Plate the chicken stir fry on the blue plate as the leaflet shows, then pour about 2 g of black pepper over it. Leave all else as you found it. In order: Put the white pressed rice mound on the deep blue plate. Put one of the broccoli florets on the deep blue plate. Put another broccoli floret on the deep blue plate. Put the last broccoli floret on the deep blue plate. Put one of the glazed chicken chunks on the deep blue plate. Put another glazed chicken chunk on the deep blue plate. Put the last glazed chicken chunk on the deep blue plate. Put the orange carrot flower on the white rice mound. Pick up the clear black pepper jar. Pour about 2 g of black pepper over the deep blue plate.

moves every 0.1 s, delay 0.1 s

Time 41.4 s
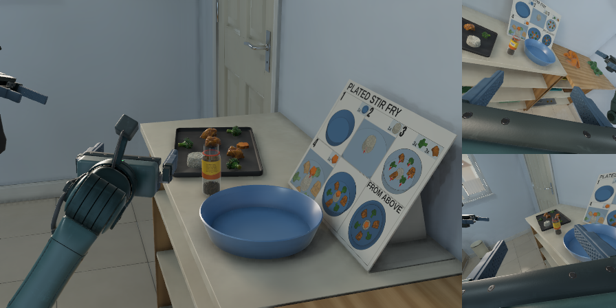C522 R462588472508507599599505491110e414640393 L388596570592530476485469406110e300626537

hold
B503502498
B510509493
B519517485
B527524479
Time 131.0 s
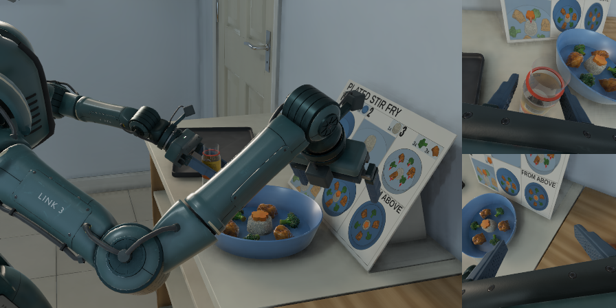C522 R545603469534577555585500448110e469603413 L494642575584550479476500403056e382611621

L500500500500500500460
L499500500500500500460
L500500500500500500490
L500499500500500500490
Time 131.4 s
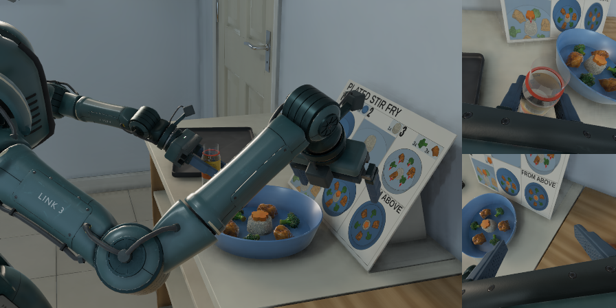C522 R545603469534577555585500448110e469603413 L494642575584550479476500403044e382611621

L500494500500500500490
L500487500
L500479500
L499475500
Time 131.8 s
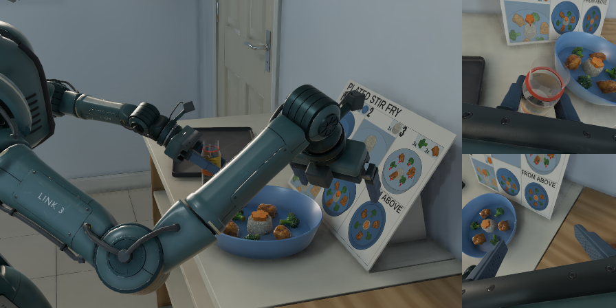C522 R545603469534577555585500448110e469603413 L494637575584550479476500403044e382609622

L499477500
L500482500
L500490500
hold
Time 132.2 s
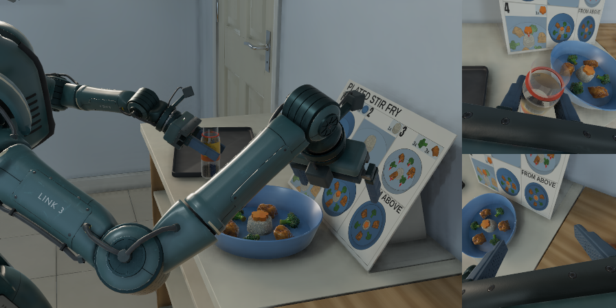C522 R545603469534577555585500448110e469603413 L494629575584550479476500403044e383606623

hold
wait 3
L500501500
hold
hold
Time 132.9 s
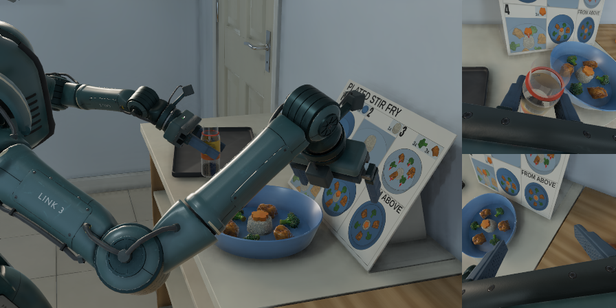C522 R545603469534577555585500448110e469603413 L494630575584550479476500403044e383606623

hold
L506498495497500501500
L513496490494499503500
L520493485490497505500
L525491480487496507500e533506488
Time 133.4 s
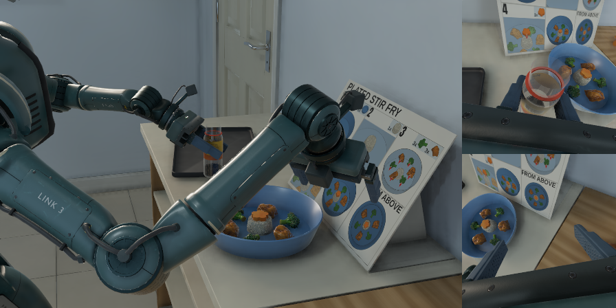C522 R545603469534577555585500448110e469603413 L499628571582552477478491403044e389608621

L527490477485496508500
L527491476485496509500
L526492476485495509500
L525492476485495509500
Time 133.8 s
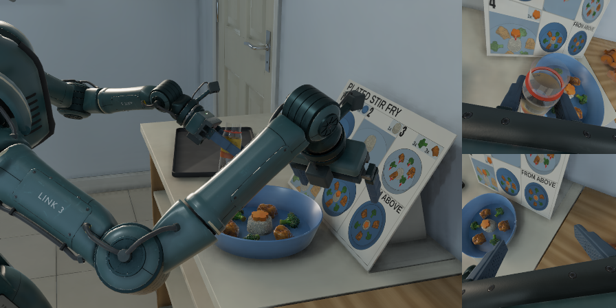C522 R545603469534577555585500448110e469602413 L509625563578555471486470406044e404611613

L523493476486495509500
L522493475486495510500
L520494474487494511500
L518496473487494511500
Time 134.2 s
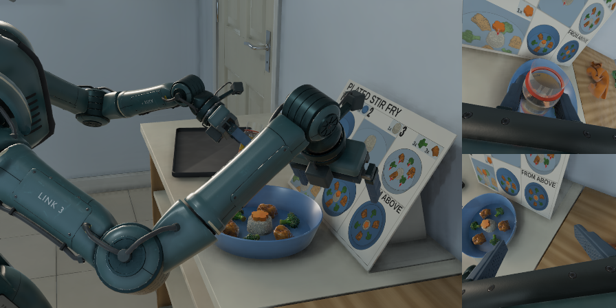C522 R545603469534577555585500448110e469602413 L519623552572559464499450414044e417611604

L516497472487494511500
L514498472487493511500
L511499472488493511500
L509500470488493511500
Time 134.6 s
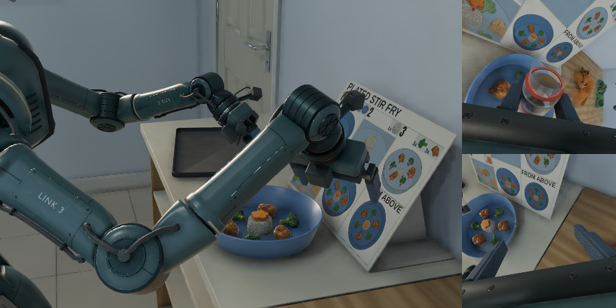C522 R545603469534577555585500448110e469602413 L526622539565564459518434427044e427611594

L506502469489493512500
L503504468489493512500
L499506468490493512500
L495507470491493511500
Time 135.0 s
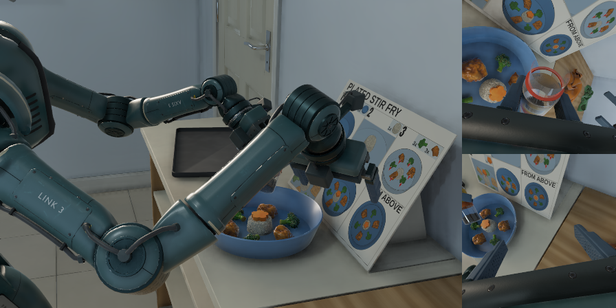C522 R545603469534577555585500448110e469602413 L527624525558568455537428441044e433611584

L493507475493494509500
L494506482495496506500
L497503491497498503500
hold
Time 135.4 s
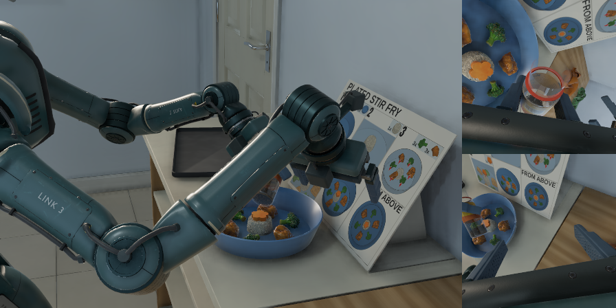C522 R545603469534577555585500448110e469602413 L525626518555569453548428449044e434613579

hold
hold
hold
hold
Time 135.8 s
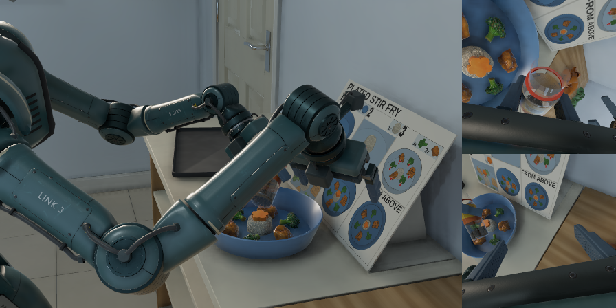C522 R545603469534577555585500448110e469602413 L525626517555569453548428450044e434613579

hold
hold
hold
hold
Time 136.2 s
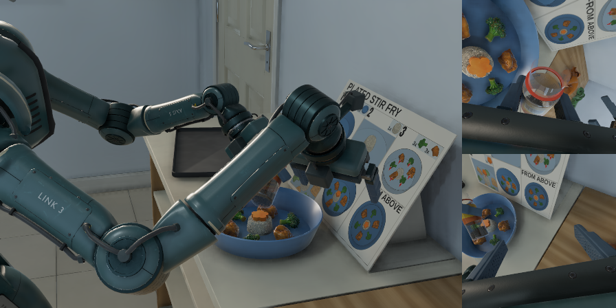C522 R545603469534577555585500448110e469602413 L525626518555569453548428450044e434613579

hold
hold
hold
L499500498497498500500
L498499496493496499500
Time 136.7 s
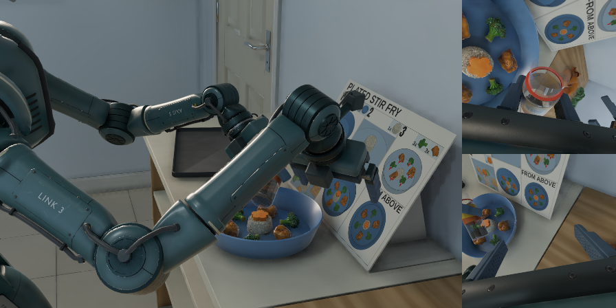C522 R545603469534577555585500448110e469602413 L525626517555569453548427451044e434613579

L497498493488494498500
L497497491485493497500
L497497489483492497500
L497497489483493498500
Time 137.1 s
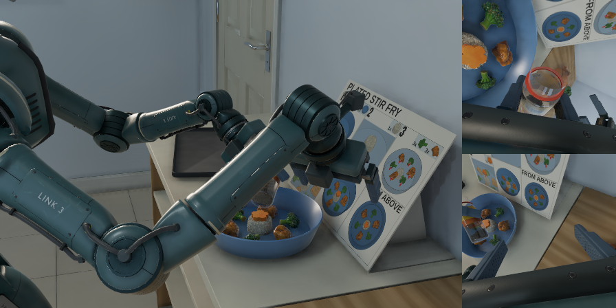C522 R545603469533577555585500448110e469602413 L524625514561559447550419468044e428620577

L496497489482493498500
L496497490482494498500
L496497490482494498500
L496496490481495498500
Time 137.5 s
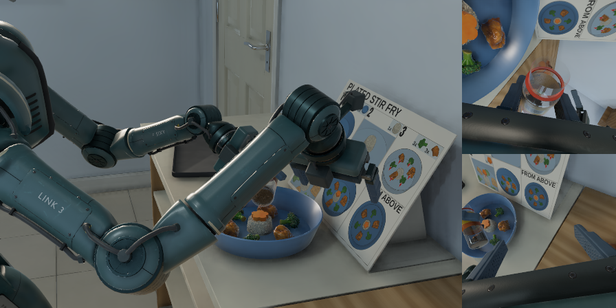C522 R545603469533577555585500448110e469602413 L522624510568542440549413495044e422628573

L496497490481495498500
L497497492481496499500
L499496495483496503500
L501496498485496506500
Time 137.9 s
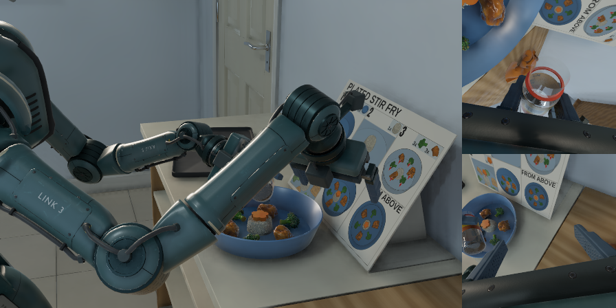C522 R545603469534577555585500448110e469602413 L521623506574523436548416525044e415635567

L502496501489497506500
L502498502492498505500
L501498509496499504500e501498507
L500499513e500498512
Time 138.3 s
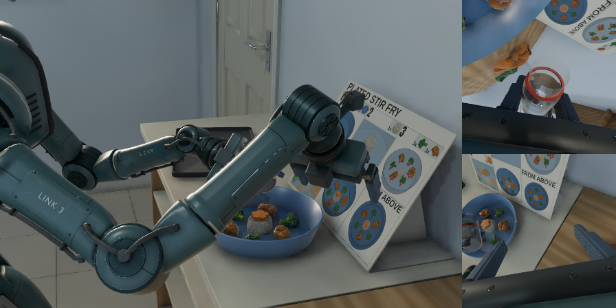C522 R545603469534577555585500448110e469602413 L522622506574520436553423537044e415635566

L500499504
L500500492
L497500496
L494501508
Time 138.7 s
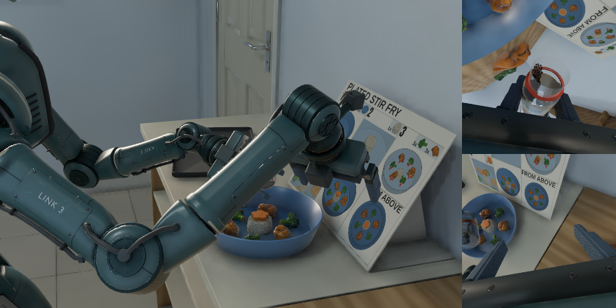C522 R545603469534577555585500448110e469602413 L521621507574521436553424536044e415635566

L495500504
L499500492
L506500496
L512500508
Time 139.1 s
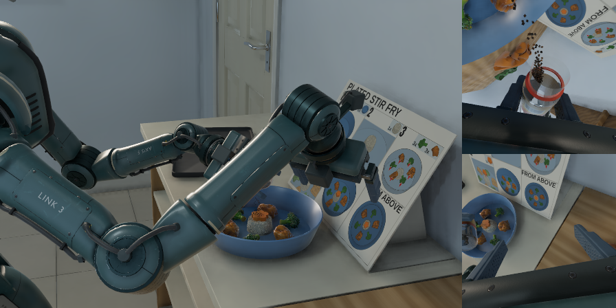C522 R545603469534577555585500448110e469602413 L520622507574521436553424536044e414635566

L510499504
L504500491500500499500
L498501487503501497500
L495502493506502495500
